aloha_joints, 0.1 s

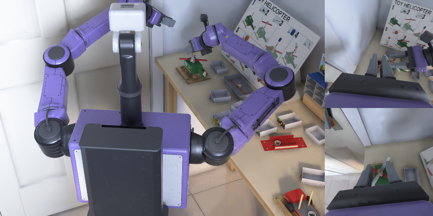R joints 122 47 67 91 89 51 -2, 664 -160 119, 62 40 -67, 54 -84 0, 40. L joints 112 13 89 57 99 56 -24, 690 -64 222, 51 -67 -54, -80 -60 0, 14. Torso joints 541. Base. Camera -968 -177 1074, 79 7 -61, 8 -100 0
[1.947, 0.235, 1.557, 0.996, 1.729, 0.981, -0.427, 0.15, 2.127, 0.816, 1.175, 1.594, 1.560, 0.890, -0.034, 0.42, 0.541, 0.000, 0.000, 0.000]

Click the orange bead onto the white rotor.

[1.925, 0.210, 1.559, 1.001, 1.729, 0.956, -0.424, 0.00, 2.154, 0.854, 1.180, 1.607, 1.576, 0.926, -0.078, 0.42, 0.541, 0.000, 0.000, 0.000]
